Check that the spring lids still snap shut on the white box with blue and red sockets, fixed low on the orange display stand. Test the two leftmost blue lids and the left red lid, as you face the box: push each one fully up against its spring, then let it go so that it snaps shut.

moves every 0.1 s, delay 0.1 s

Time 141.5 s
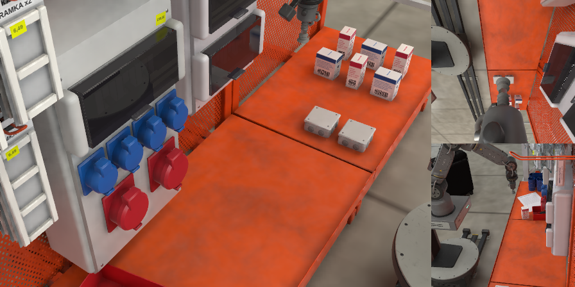C542 R546657505499600500406499534040e617561483

hold
R499501499
R496505496500499502500
R491512491500499505500
R487519485499498508500
R483525479499497511500e490505494
R481530476500498514500e487506491
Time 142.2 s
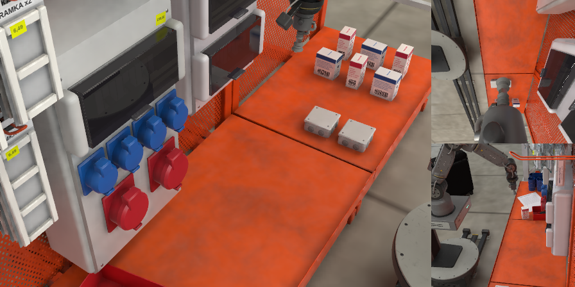C542 R543662501493600499405493532040e616562483

R481532473501499515500e485507491
R483532473502499516500e484508491
R485532473503499517500e484509489
R489530477505500518500e484510488
R494526481506501517500
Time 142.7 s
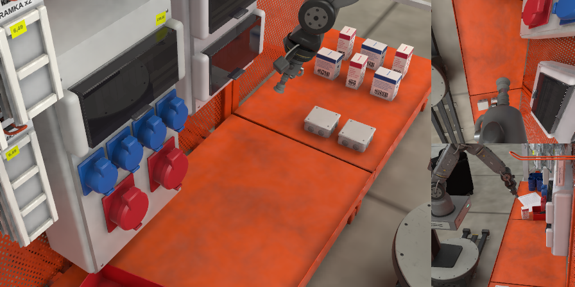C542 R533679486465594500410467529040e607566477

R498521485507502515500
R502517489508502513500e488509485
R504513492509502512500e490509488
R505509495508502510500e491507490
R505505497506501507500
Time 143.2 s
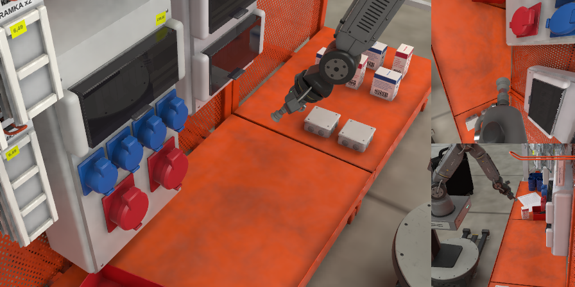C542 R533690479441580513424440525040e600572470

R503503499504500504500
R501502500502500502500
hold
R501500500
hold
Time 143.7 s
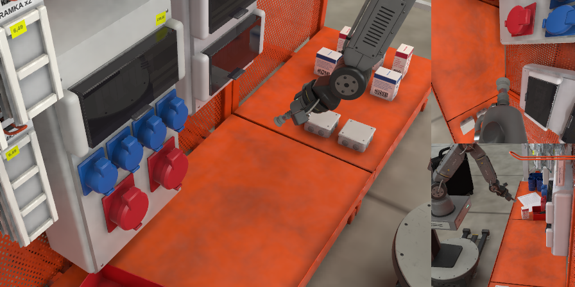C542 R534692478436574519429433521040e598573468

R500500500
B500502500
B500510500
B500521500
B499532500
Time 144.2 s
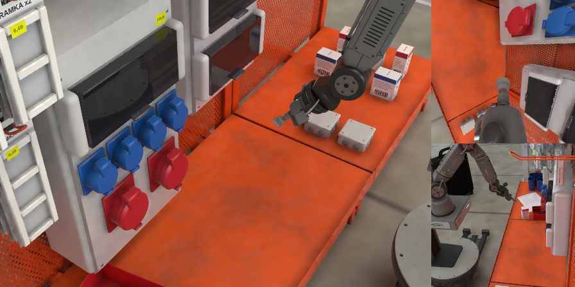C542 R533691477436574519429433521040e597573467

B499541500
B500549499
B499556499
B498561500
B499564500
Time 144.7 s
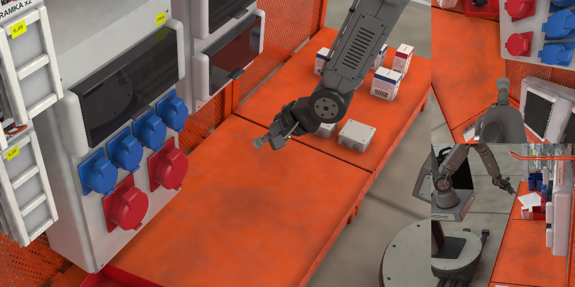C542 R520692457436574519429433521040e584573447

B499565499
B499565499
B499564500
B499560500
B499554499
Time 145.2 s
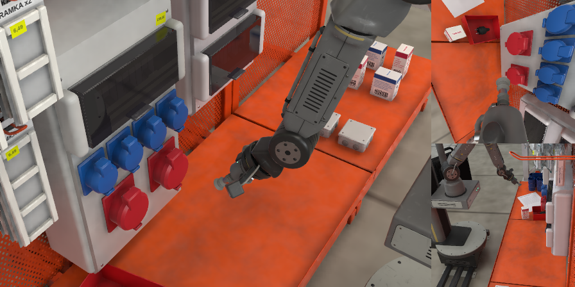C542 R501692428436575519429433522040e565573417

B499546499
B499538500
B499529500
B500518500
B500507500
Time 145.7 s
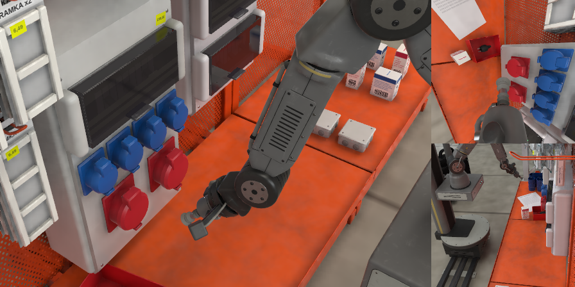C542 R488692407436574519429433522040e552573397

hold
hold
hold
hold
R487506508503502507500
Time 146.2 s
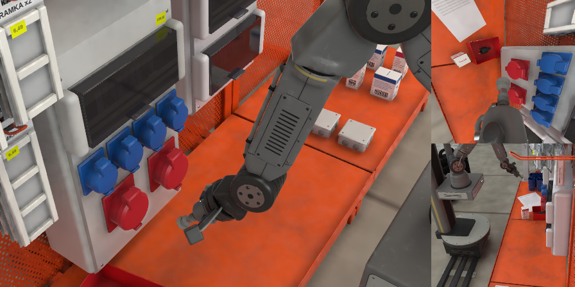C542 R487692406436574519429433522040e551573396

R474512517507505514500
R470514520508506516500
R471512518508506517500
R471511518508506517500
R472510518509506517500
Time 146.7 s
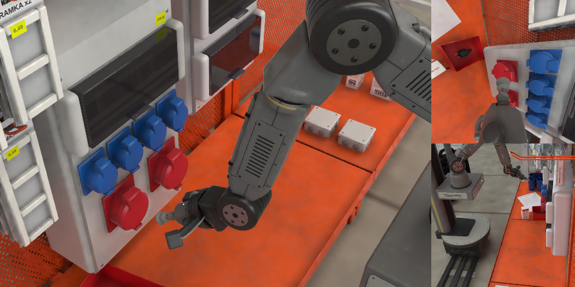C542 R475697414423556531447417519040e540586396

R473508518509506517500
R474506517508506518500e483539495
R475505516508505518500
R475504515509505517500
R476503516509506517500
